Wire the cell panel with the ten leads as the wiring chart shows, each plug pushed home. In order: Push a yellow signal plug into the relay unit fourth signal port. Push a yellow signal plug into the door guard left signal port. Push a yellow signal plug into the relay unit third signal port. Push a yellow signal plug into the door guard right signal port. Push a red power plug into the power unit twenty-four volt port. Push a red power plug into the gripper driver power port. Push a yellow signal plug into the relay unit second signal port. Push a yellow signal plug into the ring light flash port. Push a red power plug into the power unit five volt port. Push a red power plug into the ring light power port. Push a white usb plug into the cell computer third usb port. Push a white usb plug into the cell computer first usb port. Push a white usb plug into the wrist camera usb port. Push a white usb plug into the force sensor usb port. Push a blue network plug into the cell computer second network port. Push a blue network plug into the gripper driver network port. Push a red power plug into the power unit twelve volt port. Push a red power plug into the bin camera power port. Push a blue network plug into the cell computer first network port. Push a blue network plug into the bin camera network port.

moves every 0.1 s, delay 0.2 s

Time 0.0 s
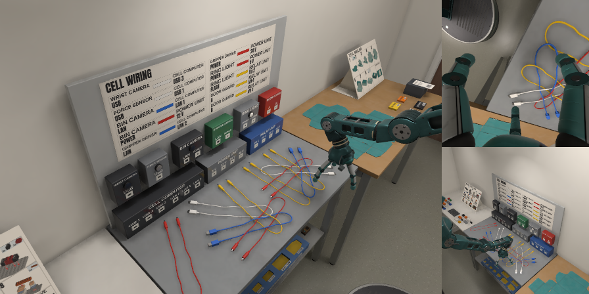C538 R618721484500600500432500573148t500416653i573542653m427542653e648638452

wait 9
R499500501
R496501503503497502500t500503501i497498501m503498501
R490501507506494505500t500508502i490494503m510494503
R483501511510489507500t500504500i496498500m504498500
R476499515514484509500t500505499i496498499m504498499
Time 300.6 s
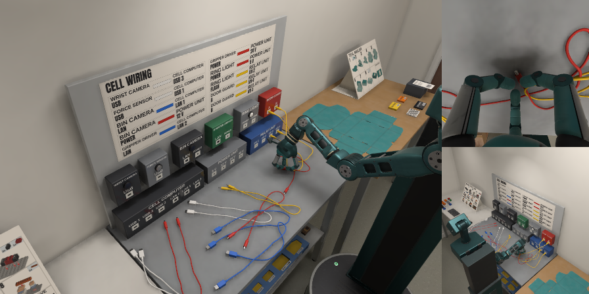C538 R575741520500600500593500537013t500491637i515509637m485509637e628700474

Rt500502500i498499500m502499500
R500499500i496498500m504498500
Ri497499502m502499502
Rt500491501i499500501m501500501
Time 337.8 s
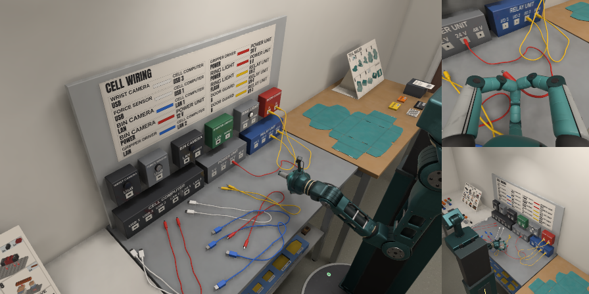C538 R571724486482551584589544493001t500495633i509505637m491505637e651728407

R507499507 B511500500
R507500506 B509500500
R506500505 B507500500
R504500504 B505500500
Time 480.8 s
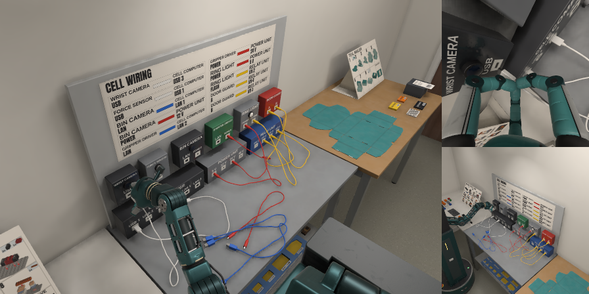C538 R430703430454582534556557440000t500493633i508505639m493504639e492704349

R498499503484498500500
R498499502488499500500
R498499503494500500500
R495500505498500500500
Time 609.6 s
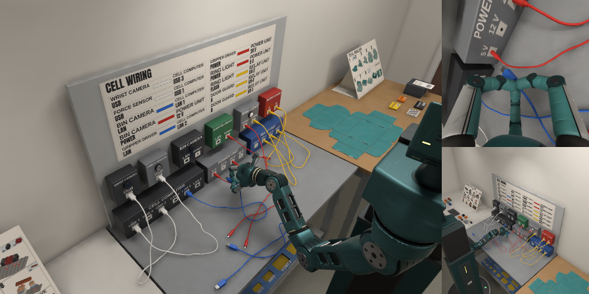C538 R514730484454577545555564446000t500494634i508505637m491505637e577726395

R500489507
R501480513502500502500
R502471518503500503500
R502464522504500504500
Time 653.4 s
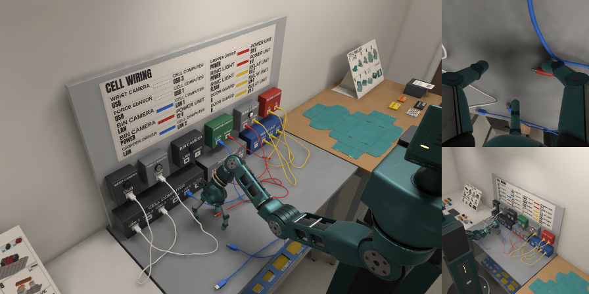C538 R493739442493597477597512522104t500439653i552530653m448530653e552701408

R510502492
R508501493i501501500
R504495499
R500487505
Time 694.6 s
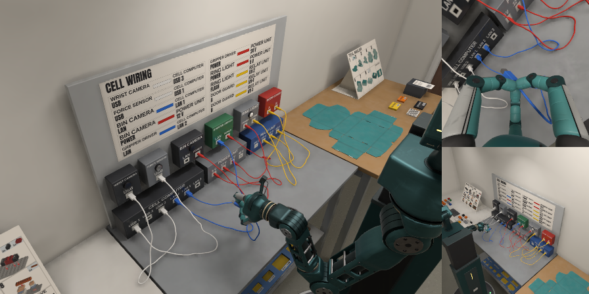C538 R519712433464568563569566469001t500494634i508505637m491505637e585741380

hold
hold
hold
hold
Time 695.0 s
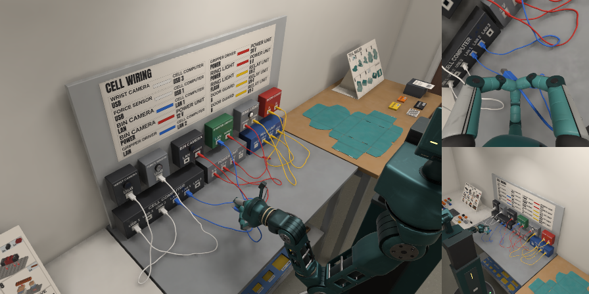C538 R519717433464568563569566469001t500494634i508505637m491505637e584746380

R494498506503500498500
R487495513507500495500
R478492523514501489500
R470489531521501484500i485492488m514492489
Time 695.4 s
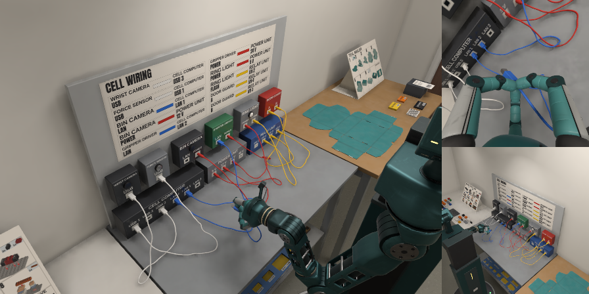C538 R518717433464568565569565470001t500494634i508505637m491505637e584746381

R465487534527500480500t500508495i484491486m515491487
R465487534531499476500t500509493i482490484m517490485
R465488535532498475500t500510493i481489483m518490484
R465488536532498475500
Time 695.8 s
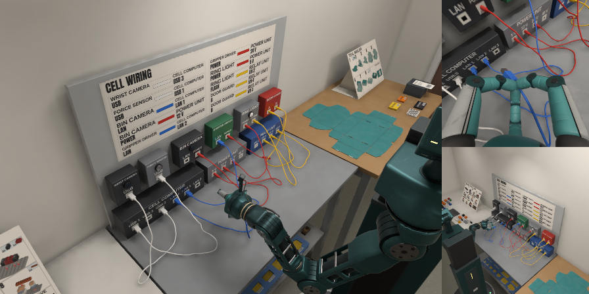C538 R506712446479552583583555487001t500494634i508505637m491505637e575741383

R464488538530497476500
R464488539527496478500
R468492535518497485500
R474497528509498493500
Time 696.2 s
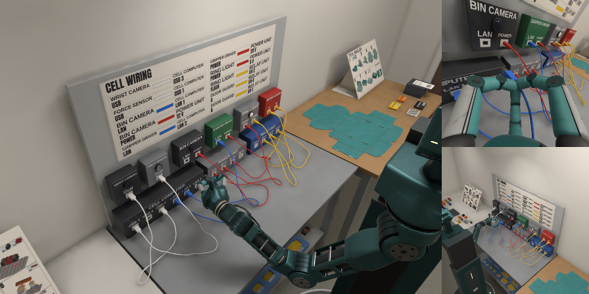C538 R491705462489514598597522508001t500494635i508505638m491505637e567735388

R481499520504498497500
R488501513
R494501506t500508494i483490485m516491486
R498500502t500506496i485492488m514492489
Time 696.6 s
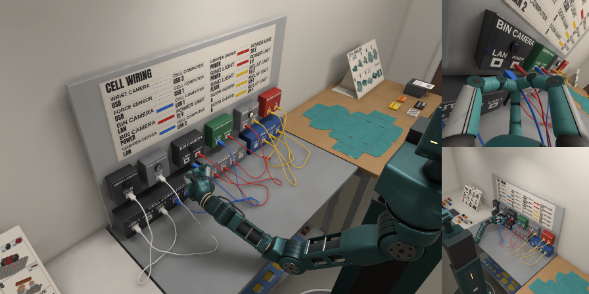C538 R479703474487497599599505513001t500494635i508505638m491505637e560728394

hold
hold
hold
R498501502499502500500
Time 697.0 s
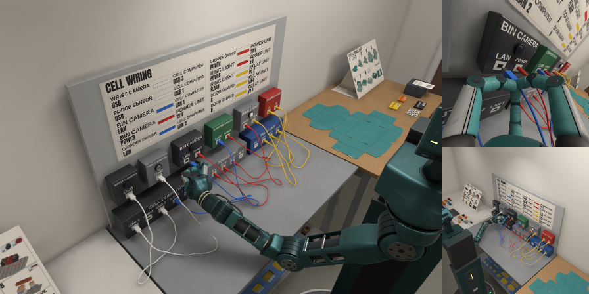C538 R477703476487497599599505513001t500494635i508505638m491505638e559726396

R495501504498505500500
R493499505
R493500505499502500500
R495500504
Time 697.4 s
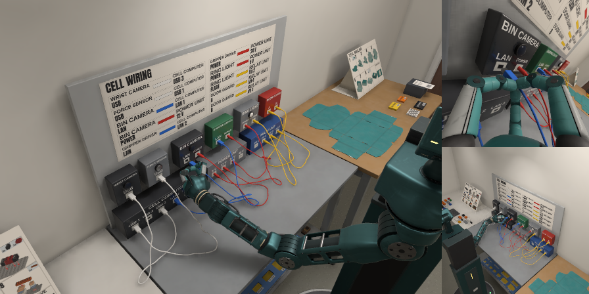C538 R476703477491499600599506509001t500494635i508505638m491505638e557724396

R496500503
R497500504
R496500504
R495500505t500508494i484491486m515491487
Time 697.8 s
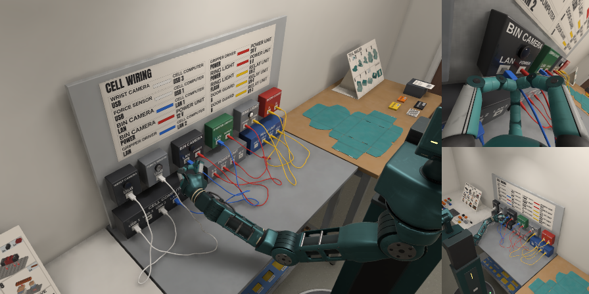C538 R474703479492500600600506508001t500494635i508505638m491505638e555721397

R495500506t500509493i482490484m517490485
R495500507t500510492i481489482m518489483
R494500508
hold
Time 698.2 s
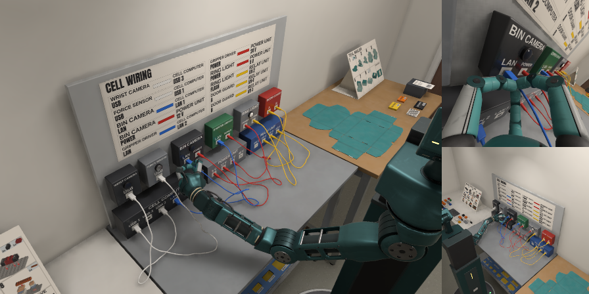C538 R472703480492500600600506508001t500494635i508505638m491505638e553719398

Ri481489483
R496500504
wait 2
R498500502t500508494i482490485m517490485
R500500500t500503497i489494491m510494491
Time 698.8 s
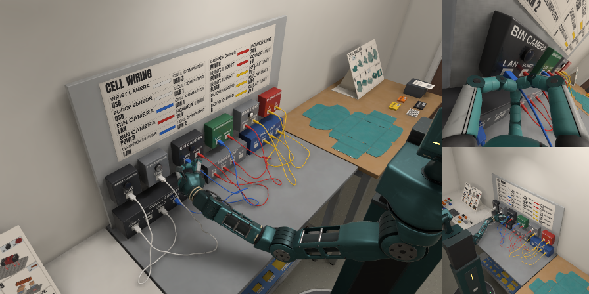C538 R472703481492500600600506508001t500494634i508505638m491505637e552718399

R502500499t500492501i502501497m498501497
R502500497t500486503i509505499m492505499
R502500493i510506499m490506499
R502499488t500493501i509505501
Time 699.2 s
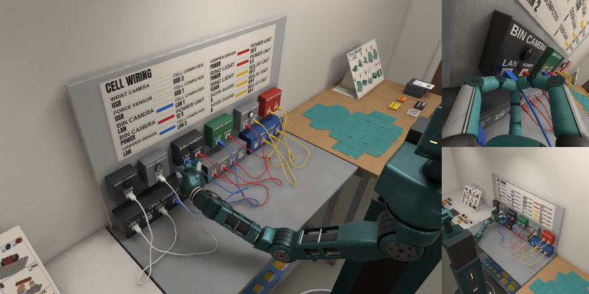C538 R472703481492500600600506508004t500491634i509505636m491505636e553719398

R506494486i503502501m497502501
R512488485
R520485479
R527482473t500499500
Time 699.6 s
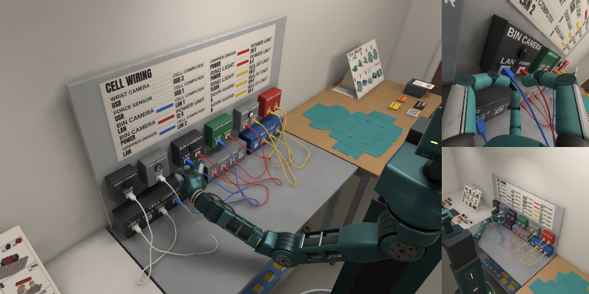C538 R474701476492500600599506508024t500481636i518510637m482511636e554721396

R532484468
R534486466500501500500t500497500i502501500m499501500
R534488466t500492500i506504499m494504499
R534488465t500498500i502501499m498501499
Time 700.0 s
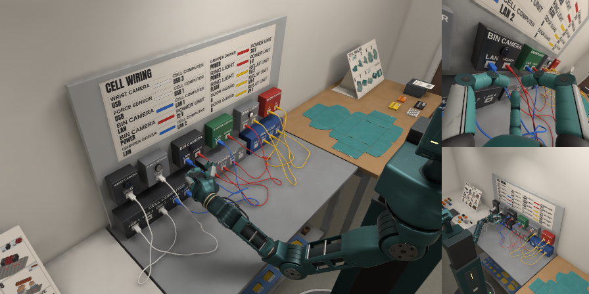C538 R486695463491500600599506509024t500480636i518510637m482510637e561730390

R534487465t500495500i505503500m495503500
R535487466t500499500i502501500m498501500
R534487466t500492500i507504500m494504500
R534486467t500491506i510506508m490506508
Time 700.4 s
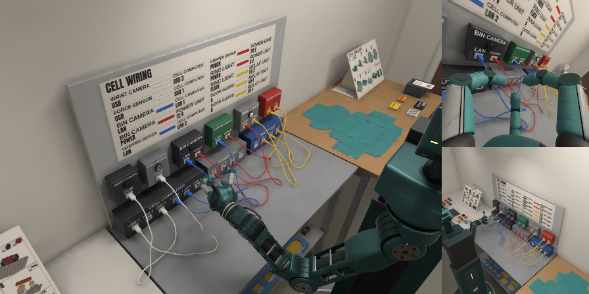C538 R501689449491500600599506509035t500474636i522513636m478513636e568737383

R531487470t500485514i514508515m488507514
R527489473t500489513i510506513m492505511
R519493481m494503507
R511495489t500498503
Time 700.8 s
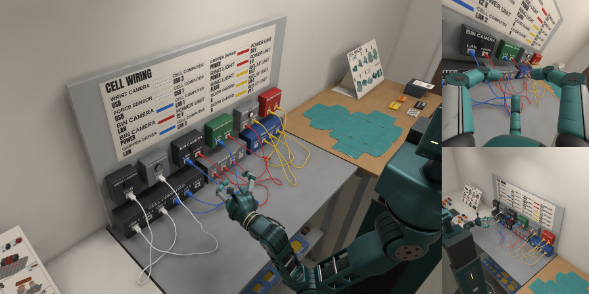C538 R516684435491500600599506509063t500461647i535520647m466520647e573741376

R505498495
Rm500500501
hold
hold
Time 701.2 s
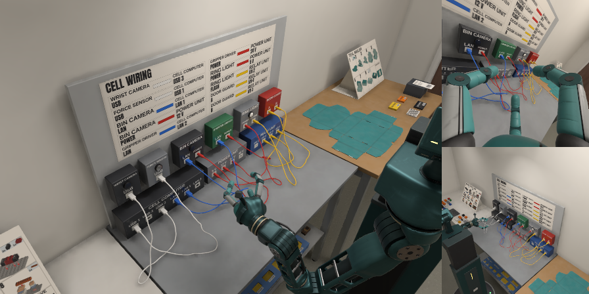C538 R520682431492500600600506508070t500457652i538522651m462522651e573741373

R497500506499499498500t500504493i495497492m505497492
R493502514496497496500t500509488i490494485m510494485
R488504525492495491500t500511486i490494487m510494487
R484505534489491486500t500511491i491495492m509495492
R481505541486486482500i491495498m509495498
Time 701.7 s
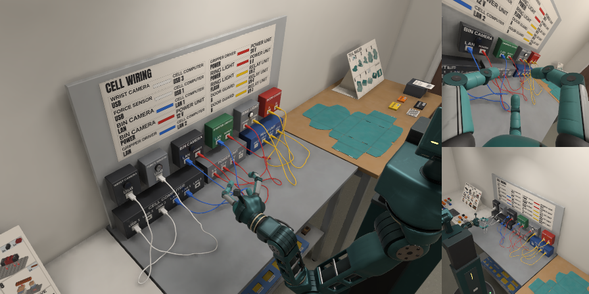C538 R519682433490502599599503510057t500462645i532518644m468518644e572740375

R479505545483481478500i495497499m505497499
R480504546483478477500t500503500i496498500m504497500
R481504545484475477500t500505500i496498500m504498500
R480506546485473479500t500506500
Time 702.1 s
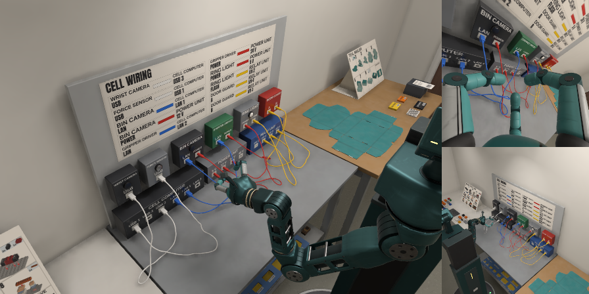C538 R510686450475526593593480530034t500473637i521512636m479512637e561729393

R480506547486472482500
R481508542488475485500t500499500
R481509535491479488500t500502498i496497497m505497497
R480510531492482490500t500501500i499500500m501500500
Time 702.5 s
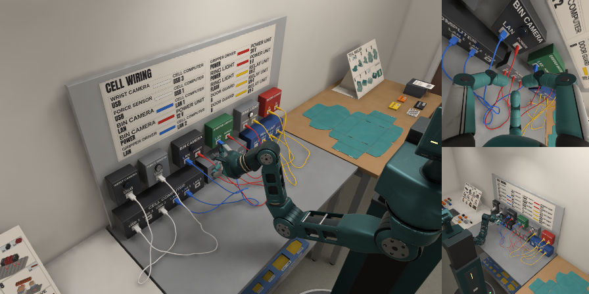C538 R500689469456555571565464567025t500478637i518510636m482510637e559709420

R479513528494487493500t500502499i498499499m502499499
R479515525497492496500t500504498i495497497m505497497
R484514518499496498500t500501501i501501501m498501501
R489509510
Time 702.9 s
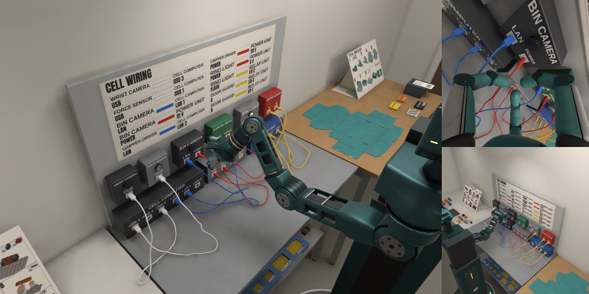C538 R491694483450570552539465585021t500479636i516509635m484509636e560691431

R494504504
R498502501
hold
hold
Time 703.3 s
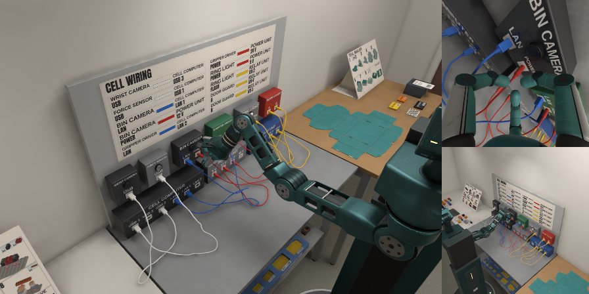C538 R486698488450571549535465587022t500480637i516509636m483510636e559684433

hold
R497505503
R494510506
R494510506
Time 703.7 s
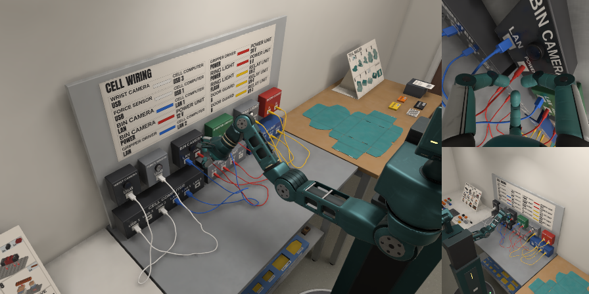C538 R486698488450571549535465587023t500480637i517510636m483510636e559684433

R495507505
R496506504
R496505503
R498503502
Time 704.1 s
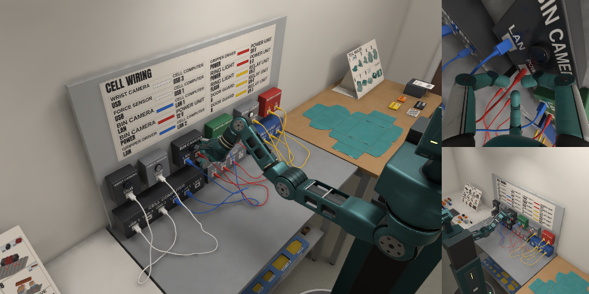C538 R483702491450571549535465587023t500480637i517510636m483510636e559682433

hold
hold
Rt500505500i496498500m504498500
hold
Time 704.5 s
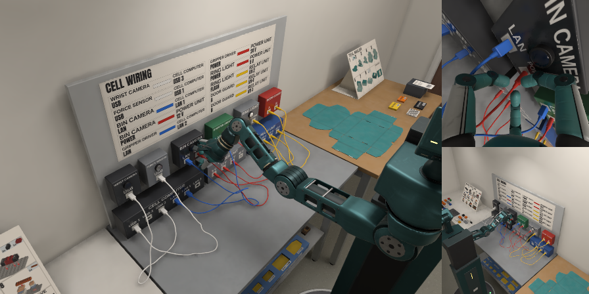C538 R482704492450571549535465587023t500480637i517510636m483510636e559681433

Rt500505500i496498500m504497500
Rt500505500i496498500m504497500
Rt500504500i496498500m504497500
Rt500505500i496498500m504497500
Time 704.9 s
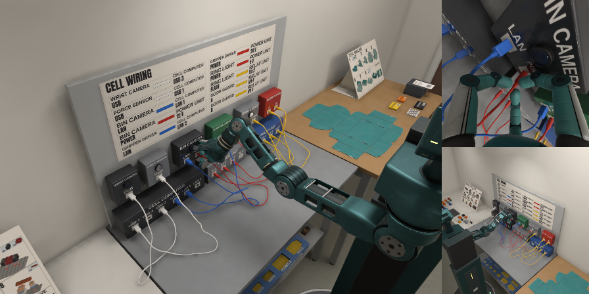C538 R482704492450571549535465587013t500486637i513508636m487508636e559681433

Rt500505500i498499500m505497500
Rt500505500i501500500m505497500
Rt500503498i496498498m504498497
Rt500505496i493496496m507496495
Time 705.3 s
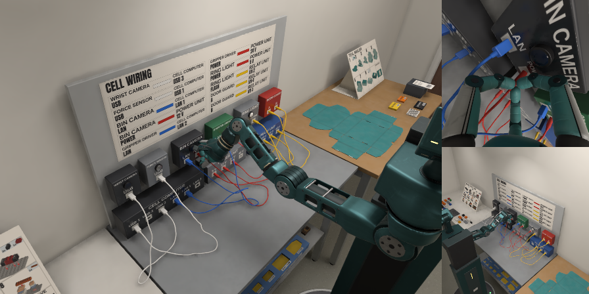C538 R482704492450571549535465587005t500491638i510506637m490506638e559681433

Rt500506495i492495496m508496494
Ri494497496m508495493
Rt500507495i495497496m509495493
Ri494497496m510494493
Rt500508494i494496495m510494492
Rt500509494i493496495m511494492
Rt500509493i492496494m512493491
Rt500510493i492495493m512493490
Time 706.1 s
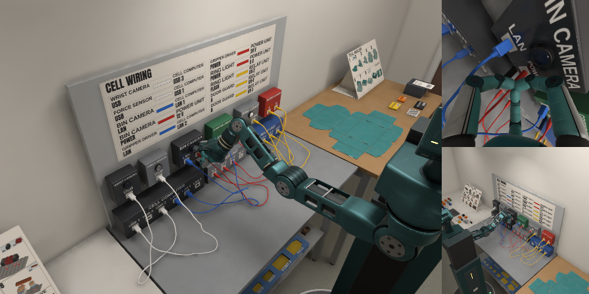C538 R482704491450571549535465587001t500491638i506503635m491505638e559681433

Rt500510492i491495492m513492489
Rt500511492m514492489
Ri490494491m514492488
Rt500510492i491495492m513493489
Rt500504496i497498497m507496494
Rt500497498i504502501m499500498
Rt500495499i507504502m497502499
Rt500495500m496502500
Rm497502500
Rt500499500
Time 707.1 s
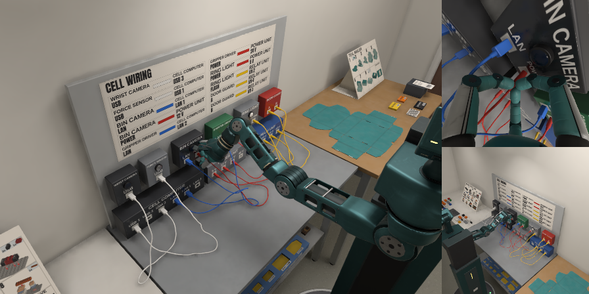C538 R482704492450571549535465587007t500487636i510505636m489506636e559681433

hold
Rt500495500i505503500m496502500
hold
Rm496502500
hold
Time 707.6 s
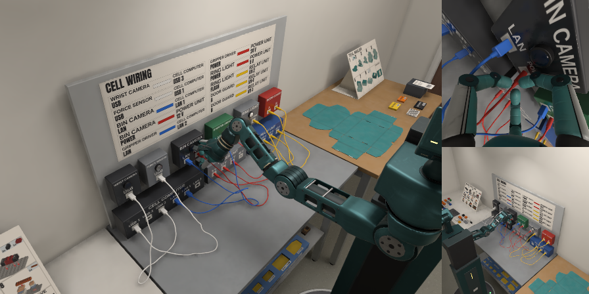C538 R482704492450571549535465587017t500483636i514508637m486508636e559681433

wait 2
R500500500
R500501500
R500502500
R500503500
R500502500
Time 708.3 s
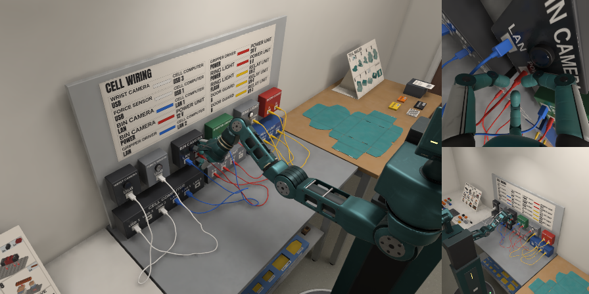C538 R482704492450571549535465587023t500480636i517510637m483510636e559681433

hold
Rt500503500i497499500m502499500
Rt500506500i496497500m504498500
hold
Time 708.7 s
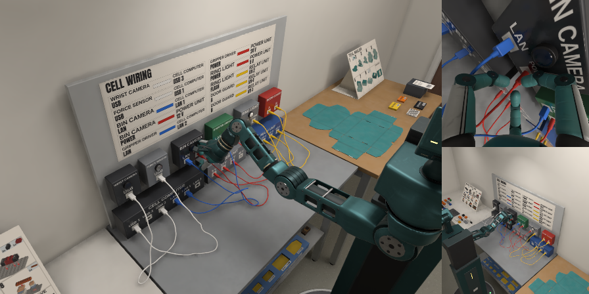C538 R482705492450571549535465587023t500480637i517510637m483510636e559682433

Rt500504500i501500500m504498500
Rt500504500m504498500
Rt500504500m504498500
Rt500504500m504498500
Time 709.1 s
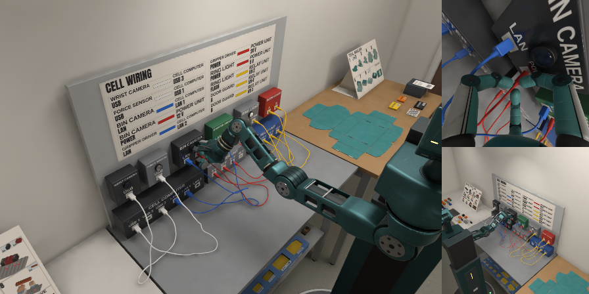C538 R482705492450571549535465587014t500487637i515509637m487508636e559682433

Rt500499500m504498500
Rt500500499i499499499m501500499
R500500500t500505496i492495495m507496495
Rt500510493i487493491m511494490
Rt500507496i491495495m508495494
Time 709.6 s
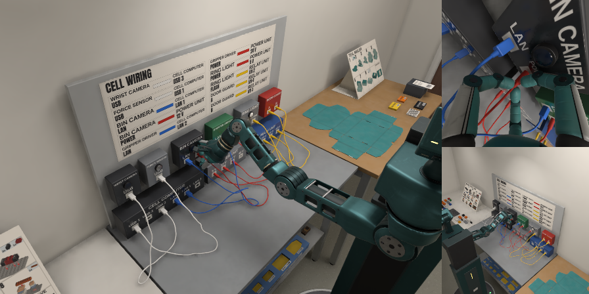C538 R482705492450571549535465587011t500488637i516509637m490506637e559682433

Rt500504498i497498499m504497497
Rt500503499i503502503
Rm504498498
Rt500504498i501501502m505497497
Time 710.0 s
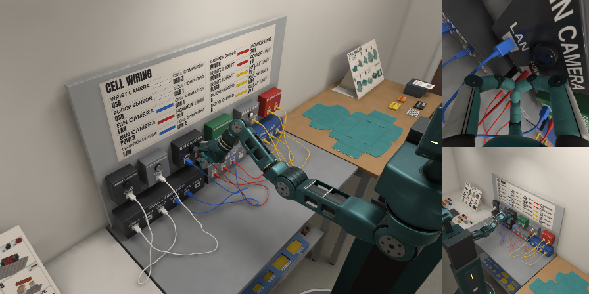C538 R482705492450571549535465587002t500491636i508504631m491505636e559682433

Ri499500500m505497496
R500498500t500505497i498499499m506496495
R499496500
Rt500506496i497498498m508496494
R500498500t500507496m508495494
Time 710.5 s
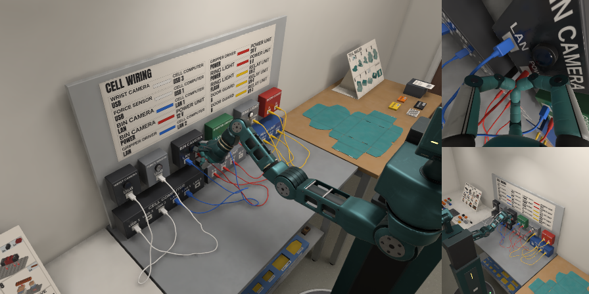C538 R482705492450571549535465587004t500491636i510506633m491505636e559682433

Ri497498499m509495494
Rt500508495i497498498m510494493
Ri496498498m510494492
R498500502t500507496i499499499m508495494
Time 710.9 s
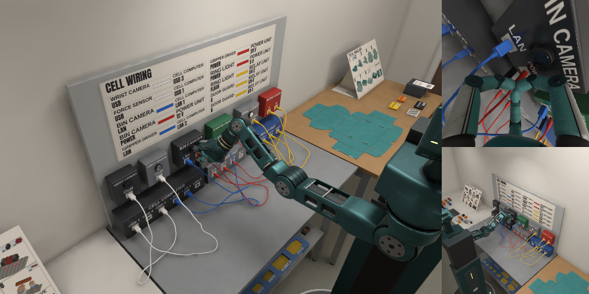C538 R482704491450571549535465587002t500491636i507504632m492505636e559681433

R497500503t500504498i502501502m505497497
R496500504
R495501505t500505497i501501501
Ri499500500m507496496
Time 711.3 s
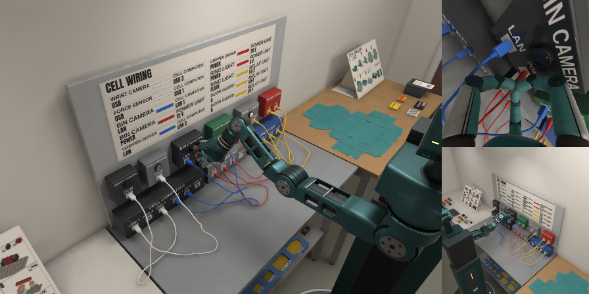C538 R482704492450571549535465587002t500491636i508505633m491505636e559680433

Rt500506497i498499499m507496495
Rm508495495
Rt500507496i497498498m509495494
hold
Rt500508495i496498497m510494493
hold
R498500502t500505497i498499499m507496495
R500500500t500499500i502501503m502499499
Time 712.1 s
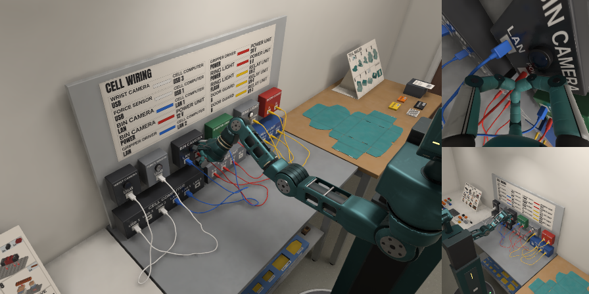C538 R482704492450571549535465587002t500491636i508504632m491505636e558679433

R501500499t500490501i509505504m493504500
R502500498t500489501i510506504m491505500
R504496496t500490500m491505500
R506492493t500496500m496502501
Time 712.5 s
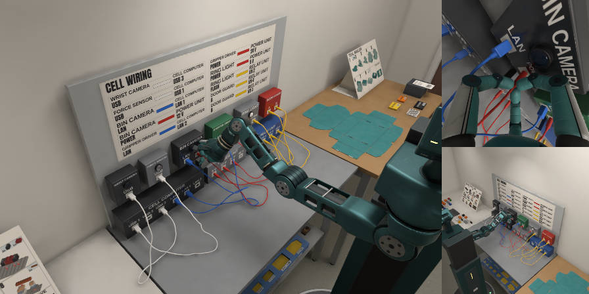C538 R482703492449571549535465587011t500486636i512507635m488507636e559681433

R510489490t500499500
R515487485t500501500
R521485479501501502500
R527485473501502505500
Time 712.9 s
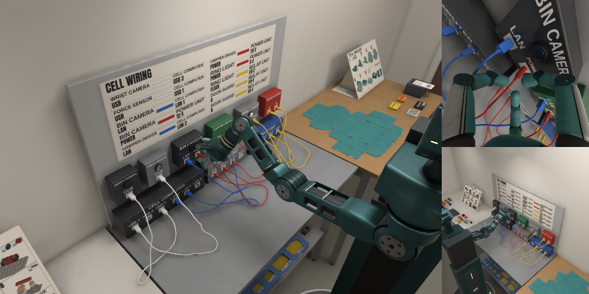C538 R486700488449571549535465587024t500479637i517510637m482510636e559685433

R529489470502504510500
R529493470502505514500t500498500i502501500m498501500
R532494468501504515500t500493500i506503500m494503500
R535492466499502516500t500498500i502501500m498501500
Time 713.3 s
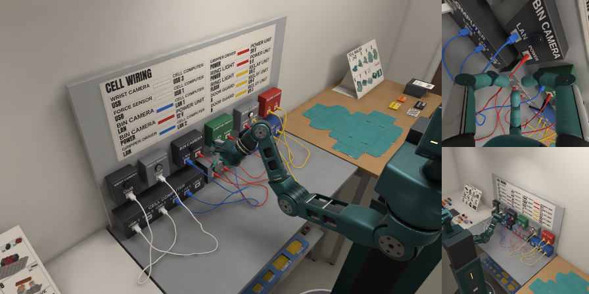C538 R497694477444563553543467584024t500480636i518510637m482510637e563700430

R537490464497500515500t500494500i505503500m495503500
R537488463495498513500t500499500i501501500m499501500
R536487464492495511500t500493500i506503500m494503500
R536487466491492509500t500491504i509505506m491505506
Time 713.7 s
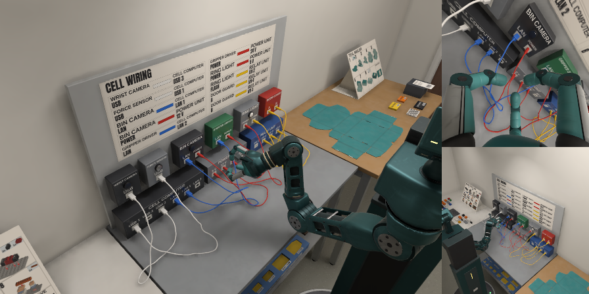C538 R513689462432551554551480584034t500474636i522513637m478513637e574717426

R533487469490490507500t500487511i512507512m488507512
R528489473490489504500t500488514i508504511m492504511
R520492481493491500500i507504509m493504509
R512495488496494499500
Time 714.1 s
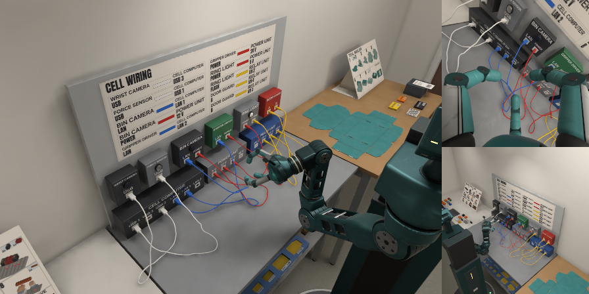C538 R527684447421548538542497591059t500462644i533519645m467519645e585721430

R505497494498497499500t500497501
Rt500499499
hold
hold
